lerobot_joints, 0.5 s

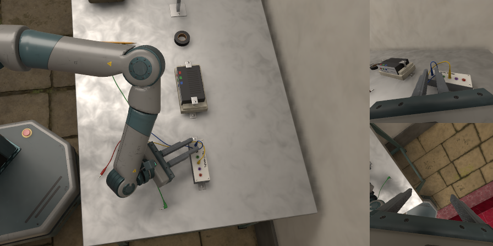R joints 105 17 -90 72 -78 99 -124, 694 -76 213, 0 0 -100, 0 -100 0, 128. L joints 98 28 -131 106 46 -116 -33, 660 391 60, 40 87 -28, 91 -42 0, 22. Torso joints 591. Camera 748 30 1179, -12 35 -93, 85 53 8
{"right_j1.pos": 105.1, "right_j2.pos": 16.9, "right_j3.pos": -89.8, "right_j4.pos": 71.6, "right_j5.pos": -77.8, "right_j6.pos": 98.9, "right_j7.pos": -124.3, "right_grip.pos": 100, "left_j1.pos": 98.4, "left_j2.pos": 27.7, "left_j3.pos": -131.1, "left_j4.pos": 106.3, "left_j5.pos": 45.8, "left_j6.pos": -115.6, "left_j7.pos": -32.6, "left_grip.pos": 18, "t1.pos": 591.1}

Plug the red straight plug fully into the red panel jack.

{"right_j1.pos": 105.1, "right_j2.pos": 16.9, "right_j3.pos": -89.8, "right_j4.pos": 71.7, "right_j5.pos": -77.8, "right_j6.pos": 98.8, "right_j7.pos": -124.2, "right_grip.pos": 100, "left_j1.pos": 104.2, "left_j2.pos": 32.8, "left_j3.pos": -118.9, "left_j4.pos": 109.6, "left_j5.pos": 67.3, "left_j6.pos": -107.6, "left_j7.pos": -34.0, "left_grip.pos": 18, "t1.pos": 591.6}
